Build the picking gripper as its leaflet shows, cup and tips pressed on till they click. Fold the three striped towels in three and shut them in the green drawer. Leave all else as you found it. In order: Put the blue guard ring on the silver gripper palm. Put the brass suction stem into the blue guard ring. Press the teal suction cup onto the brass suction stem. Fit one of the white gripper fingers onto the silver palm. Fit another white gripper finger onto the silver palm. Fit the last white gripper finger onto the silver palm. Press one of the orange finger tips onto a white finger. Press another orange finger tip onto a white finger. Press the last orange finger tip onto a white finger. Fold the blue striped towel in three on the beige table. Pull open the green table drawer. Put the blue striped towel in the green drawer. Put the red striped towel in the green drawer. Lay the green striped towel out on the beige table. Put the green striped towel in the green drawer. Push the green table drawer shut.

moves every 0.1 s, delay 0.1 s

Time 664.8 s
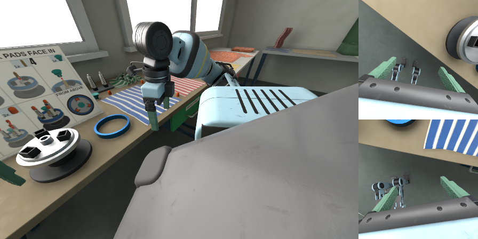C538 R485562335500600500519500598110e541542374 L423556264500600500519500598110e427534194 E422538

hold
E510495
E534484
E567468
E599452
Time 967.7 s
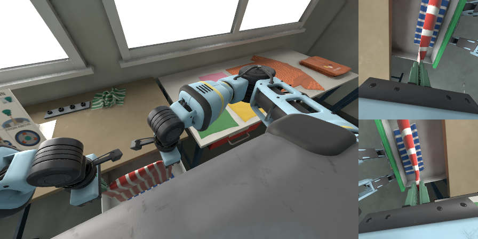C550 R488613297494600497457500590007e558555338 L437613274492600496543500410002e373556240 E475550

hold
hold
hold
hold
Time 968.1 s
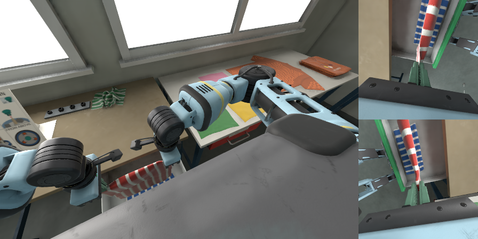C550 R488613297494600497457500590007e558555338 L437613274492600496543500410002e373556240 E475550

hold
hold
hold
R499502501 L500502500
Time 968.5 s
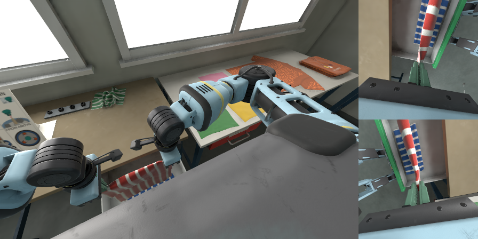C550 R488613297494600497457500590007e558555338 L437613274492600496543500410002e373556240 E475550

R499504502 L499504501
R499507502 L499507503
R499509504 L498509504
R498512506 L498511505
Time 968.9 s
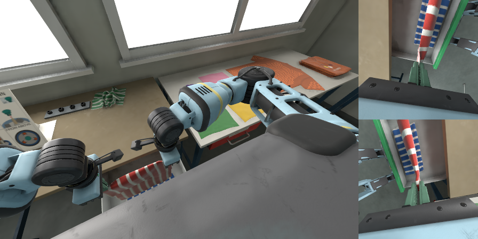C549 R488615297494600497457500590007e558556338 L437615275492600496543500410002e374557240 E475550

R497514507501500500500 L497513507501500500500
R496514509502500500500 L496514509502500501500
R495513510503500501500 L495514511502500501500
R495514512 L495513512503500501500
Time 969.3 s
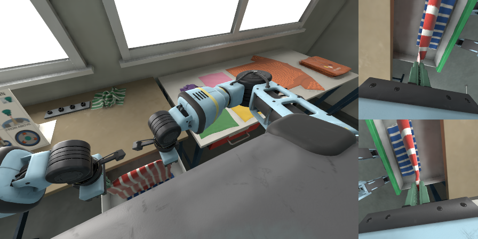C550 R486621301493600499457498590007e558559338 L435621278492600498543502410002e374560240 E475550

R495514512502500501500 L495513512503501501500
R495513513503501502500 L494514512503501502500
R495513512503501502500 L494513512503500502500
R495514512503500501500 L495513511503500501500
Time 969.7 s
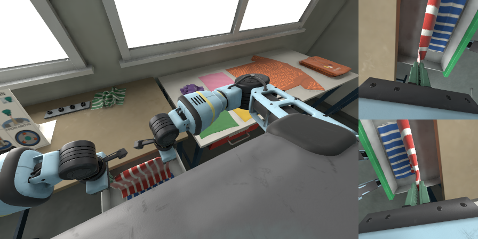C550 R484627306491600502458494590007e558562337 L432627284489599502542506409002e375563240 E475550

R494513512503500501500 L495514511503500501500
R494513512503500501500 L494514512503500501500
R495513512503500501500 L494513513503500501500
R495513512503500502500 L495513513503500501500e503502503
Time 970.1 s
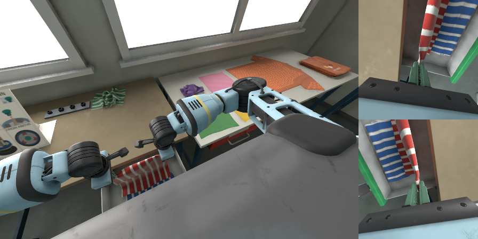C550 R481633311490599506458490590007e557564336 L430633289488599506542510410002e376565240 E475550

R495513512503501502500 L495513512503500502500
R495513512503501502500 L494512512503501502500
R494513512503500501500 L494513512503501501500
R494512512503500501500 L495512512504500501500
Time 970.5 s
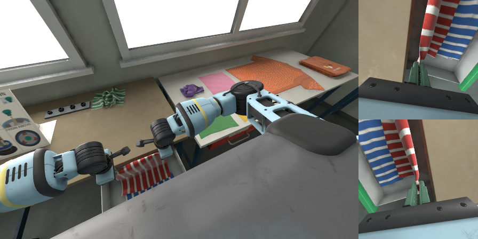C550 R478639317487599511459485590007e557567336 L427639294486598510541515410002e377567242 E475550

R495512511503500501500e497502500 L495512511503500501500
R496510509503500501500 L496510509502500501500
R497507508502500501500 L497507507502500501500
R498505505501500501500 L497505505502500501500
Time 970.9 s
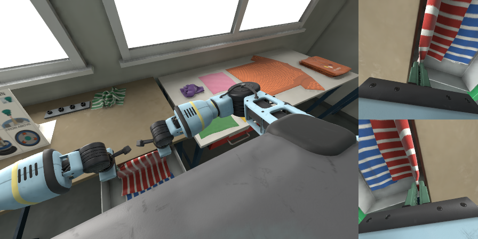C550 R476644321486598515459481589007e555569335 L425644299484598514541519411002e378569242 E475550

R499504503501500501500 L498504503
R499502502
L500500501
hold
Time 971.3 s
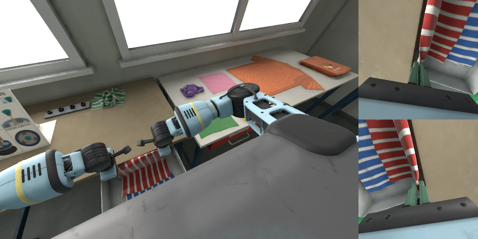C550 R476645323485598516459479589007e555570335 L425645300484597515540521411002e379570242 E475550

hold
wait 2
R501502499 L500502500501500500500
R501504499501500500500 L500504500501500501500
R501507498502500501500 L500507499502500501500
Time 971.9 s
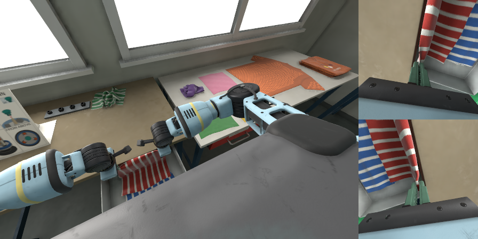C550 R476645322485598516459479589007e555570335 L425646300484597516540521411002e379570242 E475550

R500509497502501501500 L500510498502500501500
R501512497503501501500 L500513497502500501500
R501513496503500501500 L501513497503501501500
R502514494502500501500 L502513495
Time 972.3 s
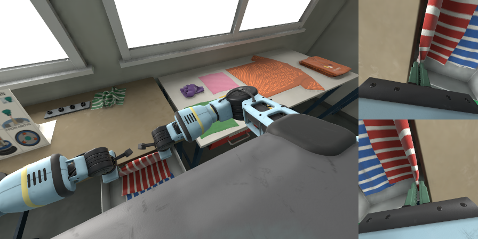C550 R476649321484597519460476588007e555572334 L425650299482597518540524412002e379573242 E475550

R502513493 L502513493501500501500
R503513492 L502513493
R503513493 L503513492501500500500
R503513493501500501500 L503513492501500500500
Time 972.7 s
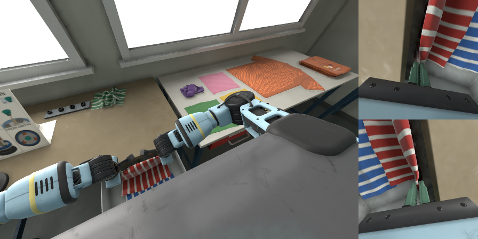C550 R477655318483596521460474588007e555577332 L426656297481596520539526412002e380576240 E475550

R503512492 L503512492e502504498
R503512491 L503512492e502504499
R503511491 L503511491
R504511490 L504511489
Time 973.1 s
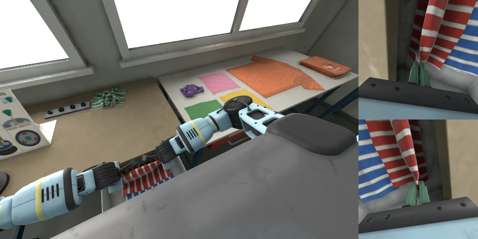C549 R478661315482596522461473588007e555581330 L427661293481596521539527412002e381579239 E475550

R504509489 L504509489501500500500
R505510488e498505497 L504509489
R505509489 L505509489
R504508489 L505509488
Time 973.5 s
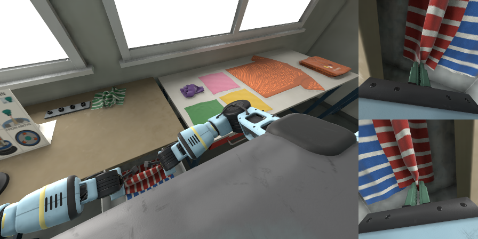C549 R480666310482596522461473588007e555584329 L429666289481596522539528412002e381582237 E475550

R505509488 L505509489
R505509489 L504509489
R505509489 L504509489
R504508490 L504508489
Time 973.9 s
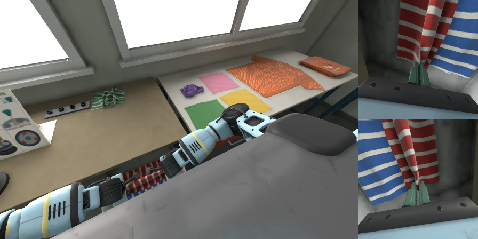C549 R482669305482596522461473588007e555587327 L431670283481596522539528412002e382585235 E475550

R503507491 L503507491
R503505493 L502505494
R502504496 L502503496
R501502499 L501501498
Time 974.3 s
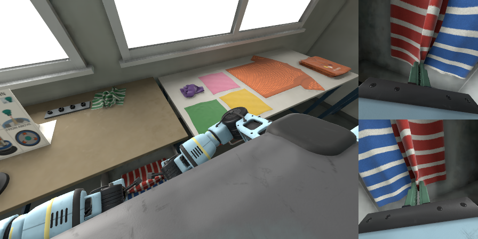C549 R484672301482596522461473588007e555590325 L432673280481596522539528412002e383587233 E475550

hold
hold
R501500498 L501501498
R502501496 L502502496
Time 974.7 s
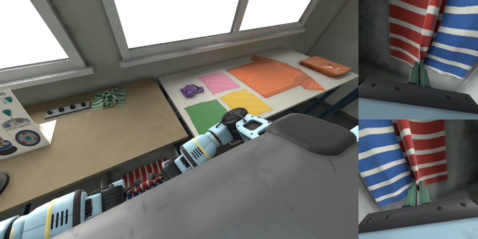C550 R484673301482596522461473588007e555590325 L433673279481596522539528412002e383588233 E475550

R503502494 L502502494
R503502494 L502501494
R502501495 L502500496
R501500497500500500511 L501500498500500500516
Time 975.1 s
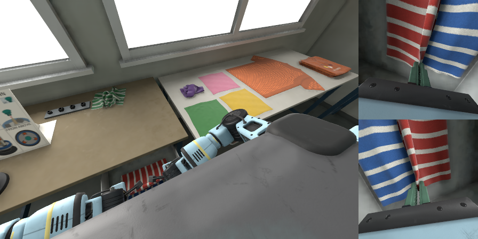C549 R485674298482596522461473588007e556591324 L434674277481596522539528412002e383588232 E475550

R501499498 L501500498
R501499498500500500518 L501499497500500500528
R501499498 L501499497
R501499497 L501499497500500500530
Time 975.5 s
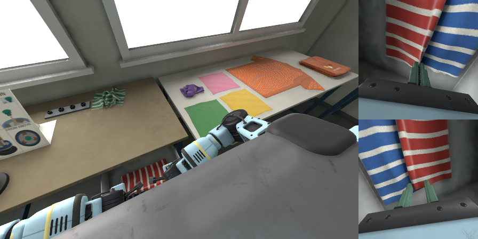C550 R486673297482596522461473588030e556592324 L434674276481596522539528412002e383589232 E475550

R502499496 L502499496
R502498495 L503498495e500498502
R502496495 L503496494
R503494495500500500503 L502494495
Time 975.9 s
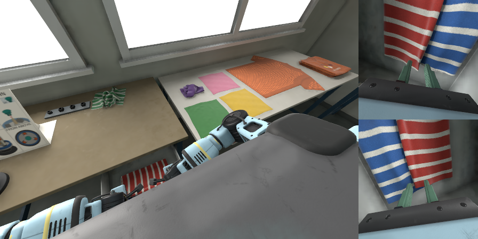C550 R487673296482596522461473588030e556592324 L435673274481596522539528412032e383588232 E475550

R503490495 L502490495
R501485496e498494505 L502485496
R500481499e497490507 L500481499
R499478501 L499478502
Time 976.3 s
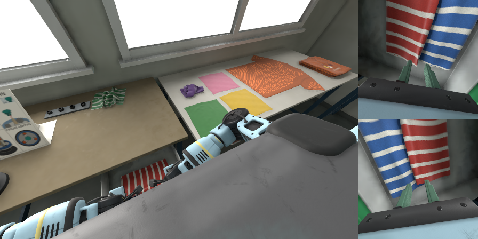C549 R488667294482596522461473588033e557590325 L436667272481596522539528412032e381587231 E475550

R498479504 L498479505
R497484505 L498484505
R498491504 L498492503
hold
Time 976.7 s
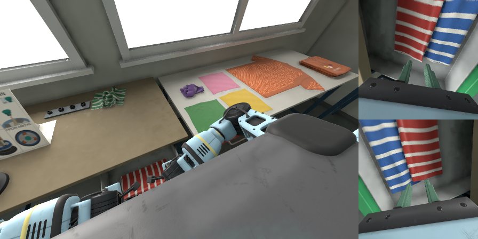C550 R487659295482596522461473588033e556586328 L435659273481596522539528412032e379583232 E475550

L500500501
hold
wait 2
R500497501 L500497500
R499492501 L499492501500500500503
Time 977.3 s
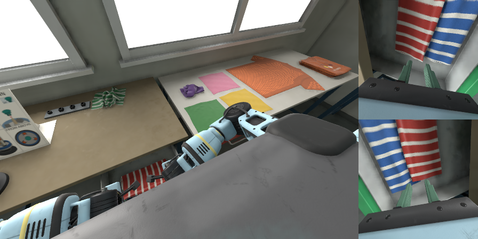C550 R487659295482596522461473588033e556586328 L435659274481596522539528412032e379583232 E475550

R498486503499501500500 L499487502499499500500
R498480504499501499504 L498482503499499499500
R498474505499501499500 L497476504500499499500
R496469506498501500506 L497472504499498498504e493483503
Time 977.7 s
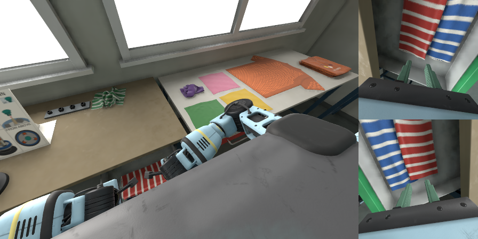C550 R486651297483596521461474588037e556583329 L434652275481596521540527412035e378580232 E475550

R496469509498502500500 L497472506
R497471512498503499500e501480508 L495472508499498499500
R498475517498507499500e502481507 L493474511499495497500
R498477522498511499500 L491476513500493496503
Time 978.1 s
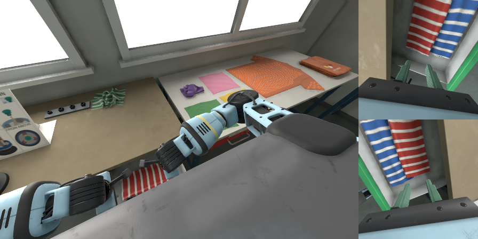C550 R484638301484597519465477591040e557575333 L433639278483597519544525414039e375573233 E475550

R498480525497512499500 L490478516500491495500
R498481527497512500503 L489480518500489495500
R499481529498513500500 L488480519500489495500
R499482527498513499500 L488481519500490495500
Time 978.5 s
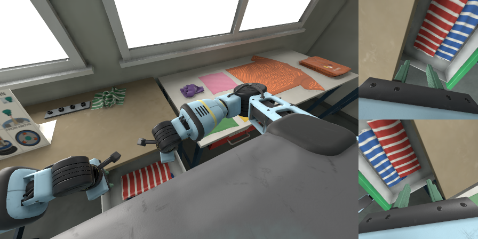C550 R484629313489598517482481597043e560569335 L428630285488598517558521421042e372567232 E475550

R499485523498511499500 L489483517500491496500
R499487519498509500500 L492487513500492497500
R499491514499506500500 L494491509500495498500
R500494509499504500500 L496494506500497498500
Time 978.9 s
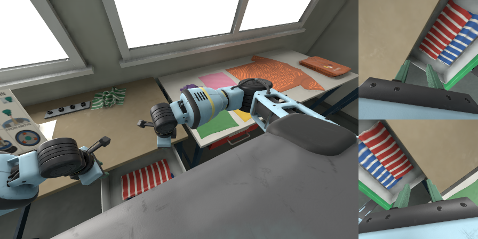C550 R483623323492598516498484599043e561565336 L424623292492598516569517430042e371563232 E475550

L498497503
hold
R499500500
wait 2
R500499500 L500499500
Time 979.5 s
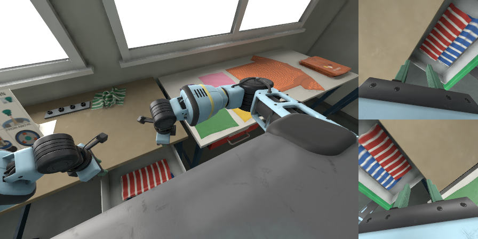C550 R483622324492599515500484599043e561564337 L423622293493598516570516431042e371563232 E475550

Re499499503 Le498500502
hold
Re498506504 Le497506502
R499497501501500500500e498508505 Le497508503
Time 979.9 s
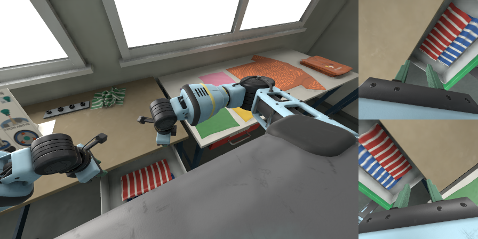C550 R483620323492599516500484599043e562563336 L423620292493598516570516431042e371562231 E475550

Re498511506 Le496511504
Re498509506 Le496509504
Re498511506 L500499500e496511505
Re497512507 Le496512505
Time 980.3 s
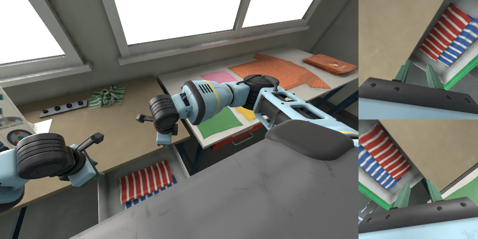C549 R485613319493598516500484599043e563560335 L425613288493599516570516431042e371559229 E475550

R500499500e497513507 Le496513505
Re497513507 Le497513506
Re496513506 Le497514506
Re496513506 Le497513506
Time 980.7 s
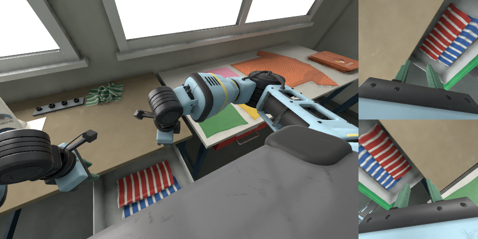C550 R487603315493598516500484599043e563556333 L427604284493599516570516431042e372555227 E475550

Re496512506 Le498513506
R500500499e496512505 Le498513506
Re496512504 Le498512506
Re496511504 L500500500e499512505
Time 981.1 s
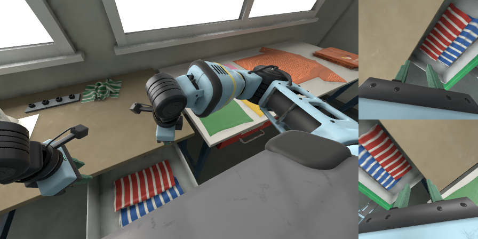C550 R489593312493598516500484599043e563552333 L429593281493598516570516431042e372551226 E475550

Re496510504 Le499510505
Re496510504 Le499510506
R500500500499500500500e496511504 Le499511506
R500500500e496511504 L500500500e499512506
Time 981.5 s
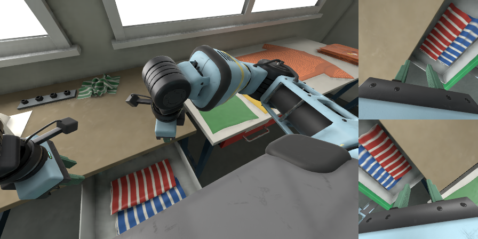C549 R490584309493598516500484599043e562548332 L430584278493599516570516431042e373547226 E475550

Re495511503 Le500512506
Re495509503 L500501500e500510506
Re495509503 Le500509506
Re495510503 Le500510506
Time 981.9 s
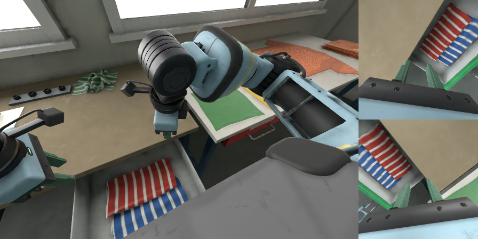C549 R491575307493598516500484599043e562543331 L431575276493599516570516431042e373542226 E475550

Re495509503 Le500510506
Re496507503 Le500508506
R500501500
Re497505501 Le500505504
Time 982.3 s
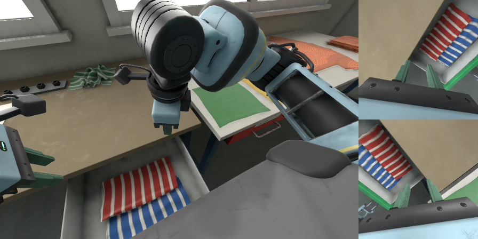C550 R492567305493598516500484599043e561538330 L432567274493599516570516431042e374538227 E475550

Re497506501 L500501500e500506504
Le500506503
L500501500
R500501500
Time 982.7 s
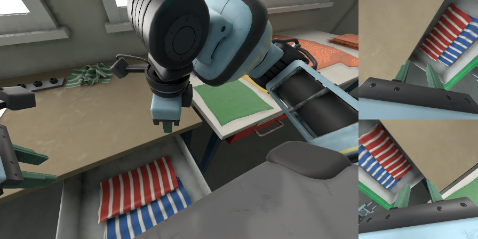C550 R492563304493598516500484599043e560537330 L432563273493599516570516431042e375537227 E475550

hold
hold
hold
hold
B500502500
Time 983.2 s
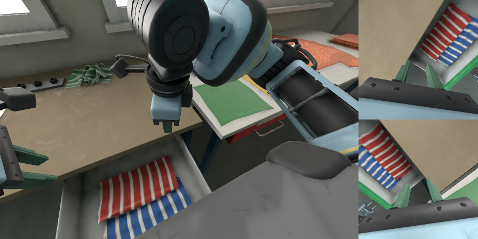C550 R492563304493598516500484599043e560537330 L432564273493599516570516431042e375537227 E475550

B501505500
L499500500 B501509500
B502513500
B502518500
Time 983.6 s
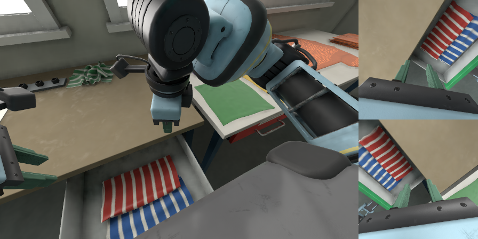C550 R492564304493598516500484599043e560537330 L432564273493599516570516431042e375537227 E475550

B502522500
B503526500
B503529500
B504531500
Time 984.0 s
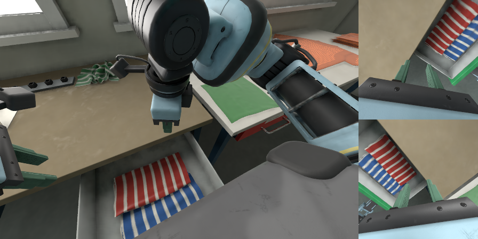C549 R492563304493598516500484599043e561537331 L432564273493599516570516431042e376537228 E475550

B504533500
B504535500
B504535500
B504536500
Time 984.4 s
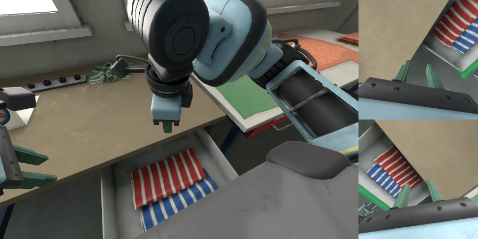C549 R492564304493598516500484599043e562537331 L432564273493599516570516431042e377537228 E475550

B504537500
B504537500
B504536500
B504534500
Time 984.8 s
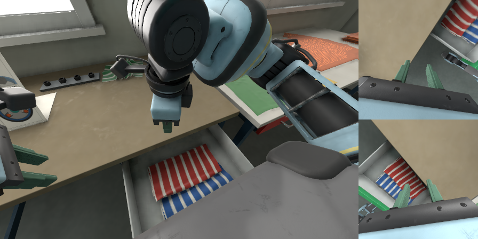C549 R492564304493598516500484599043e562537331 L432564273493599516570516431042e377537228 E475550

B504531500
B503529500
B503526500
B503522500
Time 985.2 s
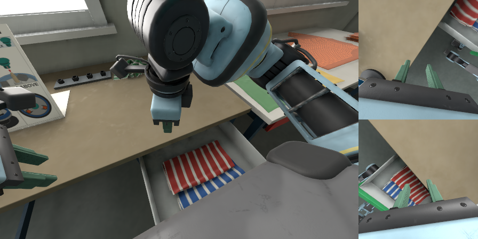C550 R492564304493598516500484599043e561537331 L432564273493599516570516431042e376537228 E475550

B502519500
L501500500500500501500 B502515500
B501511500
B501506500
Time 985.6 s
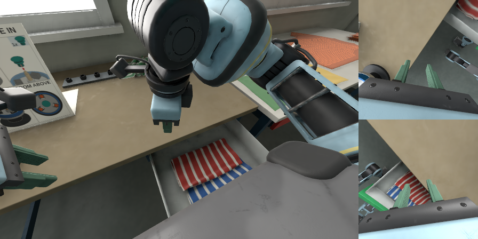C549 R492564304493598516500484599043e561537330 L432564273493598516570516431042e376537228 E475550

hold
hold
hold
hold
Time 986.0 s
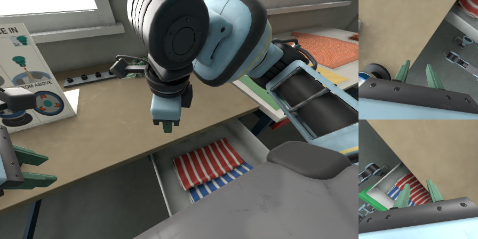C550 R492564304493598516500484599043e560537330 L432564273492598516570517431042e375537227 E475550

R499500503500501501500
R499501508500503502500e509494500
R498501513500505504500e515490500
R497501518501506506500e518487499
